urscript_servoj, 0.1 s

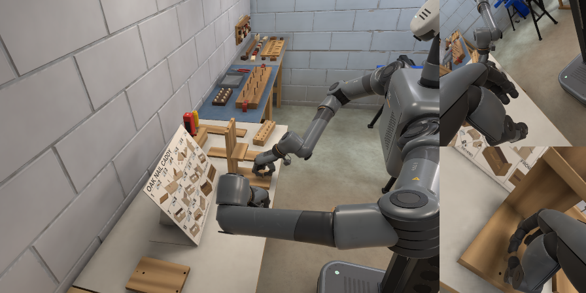R joints 39 49 -77 107 7 -62 85, 544 -96 27, 7 -2 -100, 100 6 6, 0, tips 17 34 107, 24 53 109, 6 45 63, -13 42 56. L joints 52 92 -67 89 -43 77 78, 471 329 233, 1 0 -100, 18 98 0, 42, tips 17 -18 123, 26 -76 124, 6 -76 124, -15 -76 121. Torso joints 758. Base. Camera 339 898 892, 31 -77 -57, -95 -31 -8
servoj([0.6870, 0.8539, -1.3468, 1.8678, 0.1276, -1.0815, 1.4835]) # right
rq_move(255) # right
set_thumb([0.017, 0.034, 0.107]) # right
set_index([0.024, 0.053, 0.109]) # right
set_middle([0.006, 0.045, 0.063]) # right
set_ring([-0.013, 0.042, 0.056]) # right
servoj([0.9081, 1.6111, -1.1737, 1.5543, -0.7560, 1.3421, 1.3539]) # left
rq_move(143) # left
set_thumb([0.017, -0.018, 0.123]) # left
set_index([0.026, -0.076, 0.124]) # left
set_middle([0.006, -0.076, 0.124]) # left
set_ring([-0.015, -0.076, 0.121]) # left
set_torso([0.758])
set_base([0.000, 0.000, 0.0000])

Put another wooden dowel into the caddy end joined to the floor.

servoj([0.6859, 0.8544, -1.3474, 1.8666, 0.1265, -1.0798, 1.4839]) # right
rq_move(254) # right
set_thumb([0.017, 0.033, 0.107]) # right
set_index([0.024, 0.054, 0.109]) # right
servoj([0.9086, 1.6112, -1.1736, 1.5548, -0.7563, 1.3422, 1.3549]) # left
